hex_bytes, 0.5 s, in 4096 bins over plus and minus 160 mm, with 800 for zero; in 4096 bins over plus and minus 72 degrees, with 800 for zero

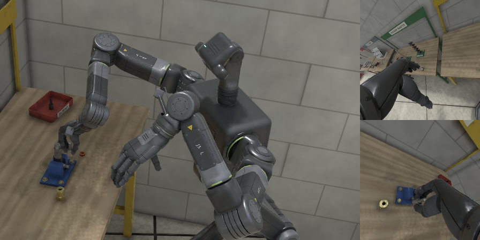R -268 1222 1483, 0 100 -1, -82 1 57, 12, tips 15 32 124, 24 59 125, 6 59 126, -10 43 56, -22 42 51. L -22 924 1051, 0 100 1, 90 0 43, 96, tips 15 12 123, 21 -106 124, 4 -106 125, -13 -107 122, -28 -104 102. Base. Camera 1381, 6 58 81, 100 -10 0

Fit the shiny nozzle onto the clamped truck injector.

7C4B117497FB80C9A9FFF8008008008008008008008008008008008008008008008067FE800800800800000800800800800800800800800800800800800800800800800800800
